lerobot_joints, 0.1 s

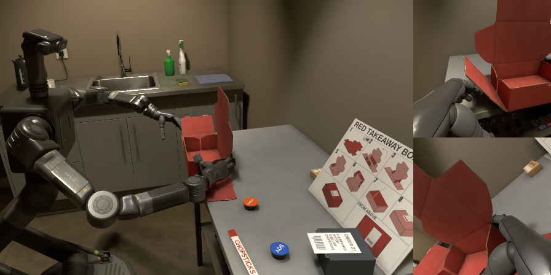R joints 54 31 -47 64 139 -36 -1, 645 -90 922, -5 100 -5, 100 5 1, 96, tips 28 -25 115, 21 117 117, 4 118 118, -12 119 114, -29 119 91. L joints 51 71 -54 121 49 -34 75, 500 208 917, 22 -60 -77, -97 -10 -20, 87, tips 15 2 126, 21 -97 126, 4 -102 126, -12 -100 122, -28 -99 105. Torso joints 238. Base. Camera 475 -1257 1530, 11 91 -40, 99 -14 -3
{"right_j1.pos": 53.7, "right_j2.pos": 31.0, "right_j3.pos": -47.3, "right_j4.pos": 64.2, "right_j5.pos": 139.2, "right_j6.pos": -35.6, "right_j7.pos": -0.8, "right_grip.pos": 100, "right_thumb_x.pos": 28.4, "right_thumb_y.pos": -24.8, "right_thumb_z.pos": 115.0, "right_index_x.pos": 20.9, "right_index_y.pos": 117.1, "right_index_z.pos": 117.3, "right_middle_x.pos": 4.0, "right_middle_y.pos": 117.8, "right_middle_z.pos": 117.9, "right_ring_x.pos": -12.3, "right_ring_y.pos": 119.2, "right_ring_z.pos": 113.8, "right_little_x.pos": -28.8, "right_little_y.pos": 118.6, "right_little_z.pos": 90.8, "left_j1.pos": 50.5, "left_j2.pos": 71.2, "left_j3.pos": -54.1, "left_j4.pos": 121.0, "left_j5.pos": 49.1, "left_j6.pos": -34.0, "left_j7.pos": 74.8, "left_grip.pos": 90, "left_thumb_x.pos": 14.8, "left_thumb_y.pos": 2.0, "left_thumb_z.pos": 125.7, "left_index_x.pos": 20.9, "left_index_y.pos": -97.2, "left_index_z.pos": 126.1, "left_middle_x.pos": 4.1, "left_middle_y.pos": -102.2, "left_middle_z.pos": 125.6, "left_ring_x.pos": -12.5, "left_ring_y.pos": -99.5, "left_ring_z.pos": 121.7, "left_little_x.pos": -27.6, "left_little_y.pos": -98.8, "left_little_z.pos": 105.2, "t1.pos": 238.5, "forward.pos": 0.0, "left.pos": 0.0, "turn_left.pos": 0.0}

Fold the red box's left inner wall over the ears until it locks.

{"right_j1.pos": 52.8, "right_j2.pos": 30.2, "right_j3.pos": -46.3, "right_j4.pos": 63.3, "right_j5.pos": 139.4, "right_j6.pos": -36.3, "right_j7.pos": -3.2, "right_grip.pos": 100, "right_thumb_x.pos": 15.4, "right_thumb_y.pos": -24.4, "right_thumb_z.pos": 115.7, "right_index_x.pos": 20.9, "right_index_y.pos": 116.5, "right_index_z.pos": 117.6, "right_middle_x.pos": 3.9, "right_middle_y.pos": 118.4, "right_middle_z.pos": 117.3, "right_ring_x.pos": -12.4, "right_ring_y.pos": 119.0, "right_ring_z.pos": 113.9, "right_little_x.pos": -28.8, "right_little_y.pos": 118.2, "right_little_z.pos": 91.3, "left_j1.pos": 59.6, "left_j2.pos": 70.4, "left_j3.pos": -58.8, "left_j4.pos": 113.0, "left_j5.pos": 79.0, "left_j6.pos": -34.1, "left_j7.pos": 45.9, "left_grip.pos": 63, "left_thumb_x.pos": 15.8, "left_thumb_y.pos": -20.0, "left_thumb_z.pos": 126.7, "left_index_x.pos": 20.9, "left_index_y.pos": -86.2, "left_index_z.pos": 127.1, "left_middle_x.pos": 4.1, "left_middle_y.pos": -96.2, "left_middle_z.pos": 125.6, "left_ring_x.pos": -12.5, "left_ring_y.pos": -97.5, "left_ring_z.pos": 121.8, "left_little_x.pos": -28.2, "left_little_y.pos": -98.2, "left_little_z.pos": 105.6, "t1.pos": 238.1, "forward.pos": 0.1, "left.pos": 0.0, "turn_left.pos": 0.0}
